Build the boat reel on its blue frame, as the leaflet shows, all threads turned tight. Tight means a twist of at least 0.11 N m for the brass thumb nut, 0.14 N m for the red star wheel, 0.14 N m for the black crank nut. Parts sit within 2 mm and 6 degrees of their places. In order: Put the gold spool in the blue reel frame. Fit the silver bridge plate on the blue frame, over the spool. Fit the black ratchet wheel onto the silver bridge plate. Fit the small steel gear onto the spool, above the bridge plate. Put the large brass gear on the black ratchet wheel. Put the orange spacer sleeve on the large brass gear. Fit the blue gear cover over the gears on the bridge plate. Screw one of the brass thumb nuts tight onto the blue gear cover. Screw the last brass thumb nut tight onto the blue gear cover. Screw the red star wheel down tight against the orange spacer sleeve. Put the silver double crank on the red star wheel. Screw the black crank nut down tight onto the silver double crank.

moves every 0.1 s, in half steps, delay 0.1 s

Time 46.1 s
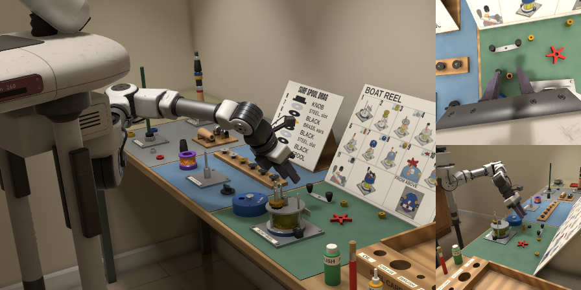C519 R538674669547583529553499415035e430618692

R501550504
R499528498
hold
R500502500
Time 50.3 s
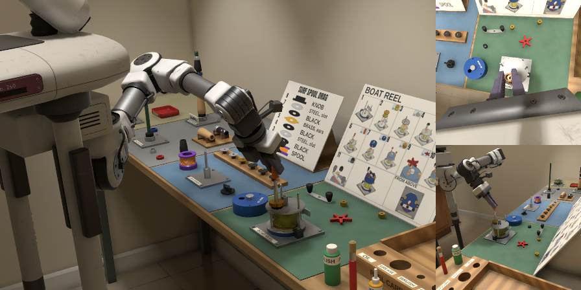C519 R525650632539583540572499431015e452596682

hold
hold
R500500500
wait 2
R500512500
R500524500501500502500
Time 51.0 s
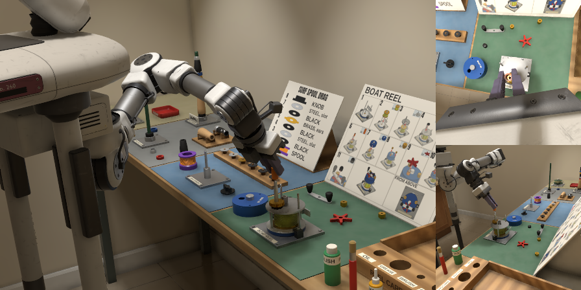C519 R525651632539583540572499431015e452596683

R500528500
R500524500
R499522498
R500524500
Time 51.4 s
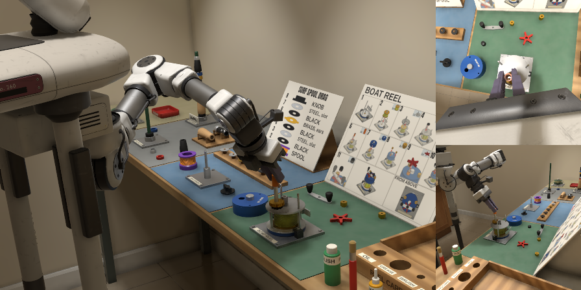C519 R525656632538583540572500431015e453598683

R500536500
R500546500
R500542500
R500528500
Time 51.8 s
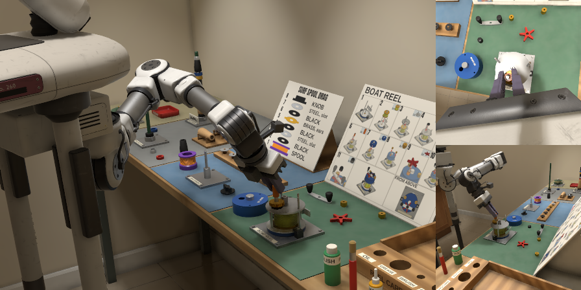C519 R525664632538583540572500431015e455601683

R500512500
hold
R500502500500500500500
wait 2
R500502500500500500510
